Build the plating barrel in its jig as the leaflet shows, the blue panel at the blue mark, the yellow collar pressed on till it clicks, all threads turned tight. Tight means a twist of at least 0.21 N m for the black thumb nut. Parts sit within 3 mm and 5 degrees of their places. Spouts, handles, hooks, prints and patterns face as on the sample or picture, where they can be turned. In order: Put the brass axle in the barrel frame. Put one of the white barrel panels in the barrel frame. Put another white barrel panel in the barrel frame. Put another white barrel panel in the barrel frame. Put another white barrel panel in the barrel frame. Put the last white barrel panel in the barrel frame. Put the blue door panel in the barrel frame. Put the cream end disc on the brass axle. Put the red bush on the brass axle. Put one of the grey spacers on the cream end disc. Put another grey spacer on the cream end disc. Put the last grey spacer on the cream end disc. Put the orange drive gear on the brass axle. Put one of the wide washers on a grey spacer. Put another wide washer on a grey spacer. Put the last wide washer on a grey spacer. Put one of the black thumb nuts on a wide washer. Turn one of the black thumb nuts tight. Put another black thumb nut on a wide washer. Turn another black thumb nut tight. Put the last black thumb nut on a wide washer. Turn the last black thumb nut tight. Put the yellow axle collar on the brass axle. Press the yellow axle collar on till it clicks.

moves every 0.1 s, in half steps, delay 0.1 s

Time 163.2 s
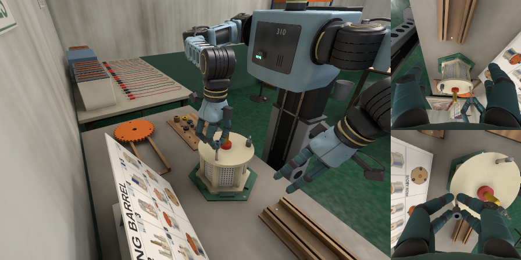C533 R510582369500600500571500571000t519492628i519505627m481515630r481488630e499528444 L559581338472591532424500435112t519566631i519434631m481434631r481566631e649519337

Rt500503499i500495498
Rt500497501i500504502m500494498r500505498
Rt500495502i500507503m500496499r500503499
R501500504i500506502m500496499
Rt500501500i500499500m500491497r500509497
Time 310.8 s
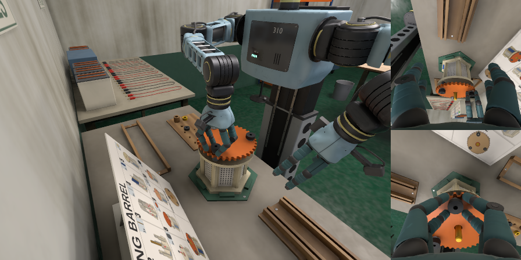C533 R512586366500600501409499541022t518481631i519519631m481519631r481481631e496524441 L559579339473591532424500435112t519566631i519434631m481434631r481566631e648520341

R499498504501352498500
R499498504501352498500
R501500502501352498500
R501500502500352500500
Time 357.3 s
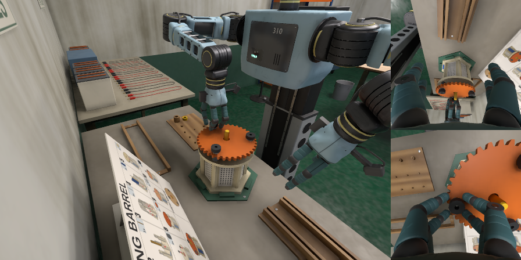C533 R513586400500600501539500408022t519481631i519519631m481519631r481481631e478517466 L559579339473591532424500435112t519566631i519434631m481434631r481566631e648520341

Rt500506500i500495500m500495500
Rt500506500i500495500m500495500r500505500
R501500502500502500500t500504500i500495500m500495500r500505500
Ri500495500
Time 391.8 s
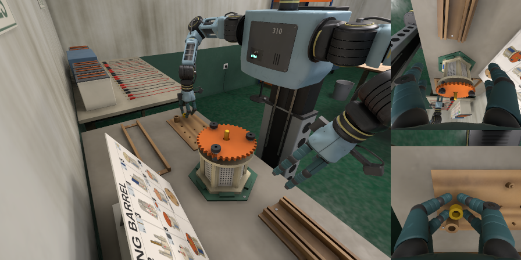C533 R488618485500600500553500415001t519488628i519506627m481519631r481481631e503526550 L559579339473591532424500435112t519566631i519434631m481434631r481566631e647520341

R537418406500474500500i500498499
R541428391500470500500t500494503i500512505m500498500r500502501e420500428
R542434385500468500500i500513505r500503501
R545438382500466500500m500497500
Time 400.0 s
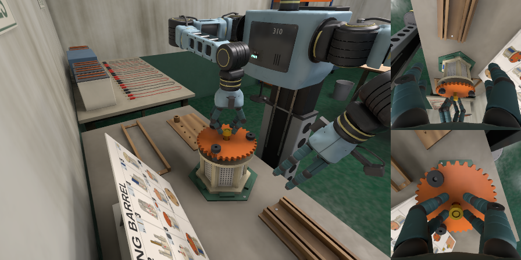C533 R522583387500600500600500500022t519481631i519519631m481521631r481479631e485520454 L559579339473591532424500435112t519566631i519434631m481434631r481566631e648520341

Rt500502499i500496499m500495499r500506499
Rt500506498i500490497m500488497r500512497
Rt500508497i500487495m500485495r500515495
Ri500490496
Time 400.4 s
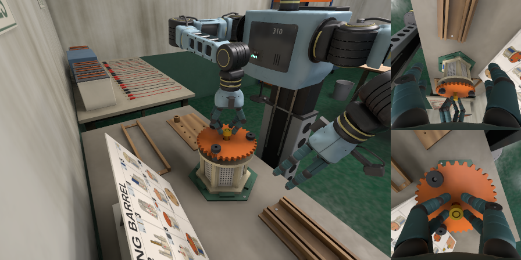C533 R522583387500600500600500499010t519486630i519513630m481520631r481481631e485520454 L559579339473591532424500435112t519566631i519434631m481434631r481566631e648520341

Rt500503499
R501498504500498500500m500487496
hold
R499500502
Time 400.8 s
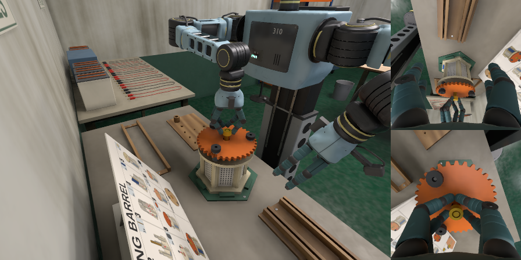C533 R522583387501600500600499499000t519491628i519506627m481519631r481481631e485520454 L559579339473591532424500435112t519566631i519434631m481434631r481566631e648520341

R499506502
R501514502
R501520504
R501522504
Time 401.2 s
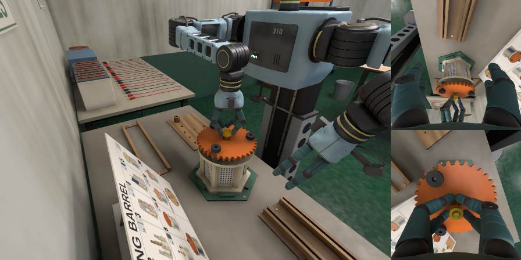C533 R522584387501600501600499500000t519491628i519506627m481519631r481481631e485521453 L559579339473591532424500435112t519566631i519434631m481434631r481566631e648520341

R501522504
R501520502
R501514502
Rr500513496
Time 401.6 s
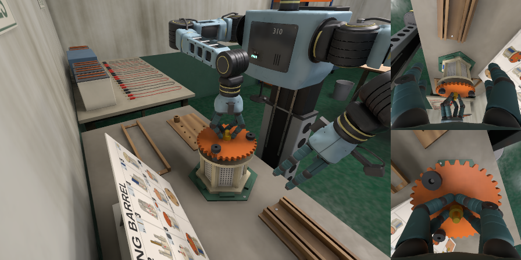C533 R522587387501600500600499500000t519491628i519506627m481519631r481481630e485522453 L559579339473591532424500435112t519566631i519434631m481434631r481566631e648520341

hold
hold
R499500504t500499501i500501501m500489497r500511497
R499492504t500493502i500508503m500495499r500504499
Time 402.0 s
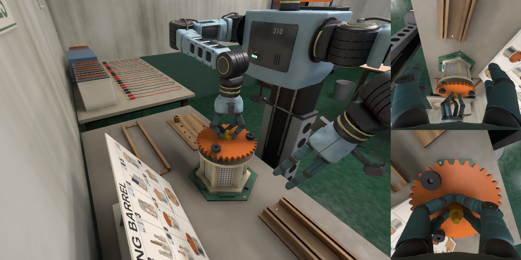C533 R522587387501600500600499500000t519490628i519506627m481519631r481481630e485522453 L559579339473591532424500435112t519566631i519434631m481434631r481566631e648520341

R499484504t500487502i500516504m500503500r500497500
R501478504t500486502i500518503m500505500r500494500
R501480504i500513502m500506500r500494500
hold
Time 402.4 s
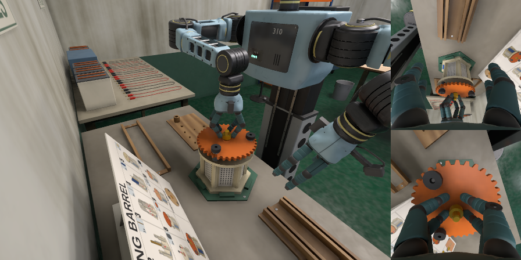C533 R522585387501600500600499500026t519478631i519520630m481523631r481477631e485521454 L559579339473591532424500435112t519566631i519434631m481434631r481566631e648520341

R501500502m500502500r500498500
R499510502
R501516502
R501516502
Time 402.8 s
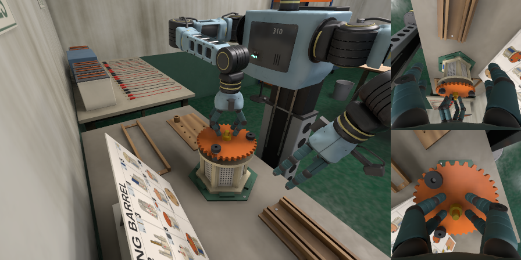C533 R522585387500600501600500500033t519475631i519525631m481525631r481474631e485521453 L559579339473591532424500435112t519566631i519434631m481434631r481566631e648520341

R501512502
hold
hold
hold
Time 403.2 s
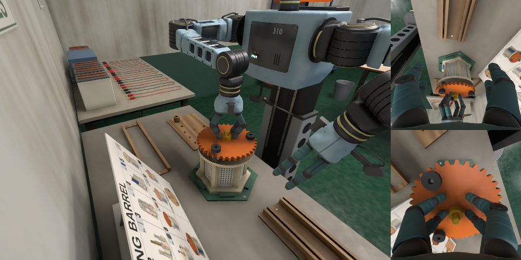C533 R522587387501600500600499500033t519475631i519525631m481525631r481474631e485522453 L559579339473591532424500435112t519566631i519434631m481434631r481566631e648520341

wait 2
Rt500505500i500496500m500495500r500504500
hold
Rt500505500i500495500r500504500
Rt500504500i500496500m500495500r500504500
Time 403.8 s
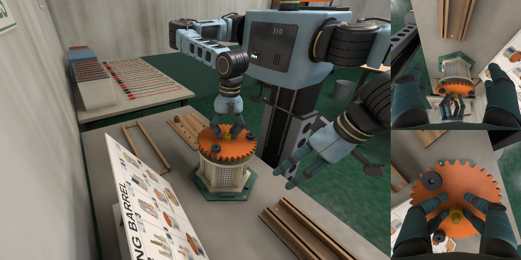C533 R522587387500600501600500500024t519480631i519520631m481521631r481478631e485522453 L559579339473591532424500435112t519566631i519434631m481434631r481566631e648520341

Ri500496500r500504500
Rt500501500i500499500m500498500r500501500
Rt500502499i500497499m500496499r500504499
hold
R501496502t500503499i500496499m500494499r500506499
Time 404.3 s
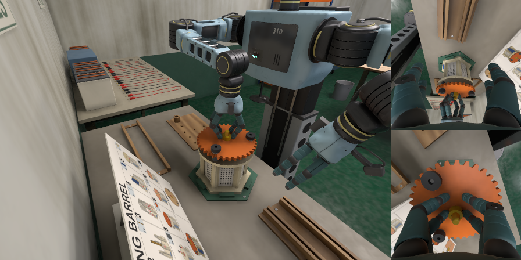C533 R522587387501600500600499500018t519483630i519517630m481520631r481479631e485522453 L559579339473591532424500435112t519566631i519434631m481434631r481566631e648520341

R501492502
hold
Rm500495498
Rt500498501i500503501m500498500r500503500
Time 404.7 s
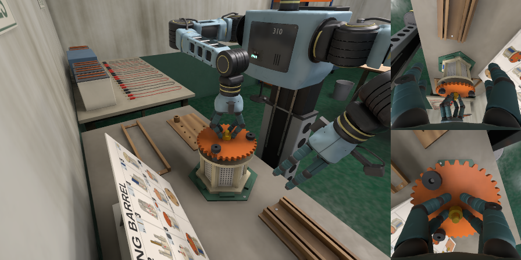C533 R522586387500600501600500500013t519485630i519514630m481519631r481480631e485522453 L559579339473591532424500435112t519566631i519434631m481434631r481566631e648520341

Rr500504500
hold
Rm500497499r500505499
Rm500496499r500505499
Rm500495498
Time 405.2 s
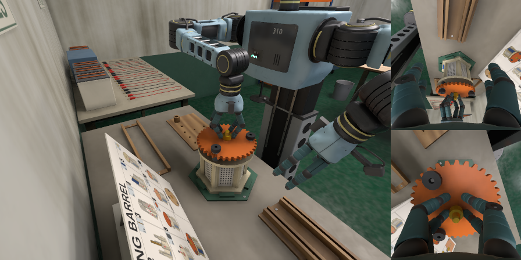C533 R522586387501600500600499500018t519483631i519517631m481520632r481480632e485522453 L559579339473591532424500435112t519566631i519434631m481434631r481566631e648520341

R499496504r500506498
R499490504m500494498
R499492504498500501500
R501502502r500506498
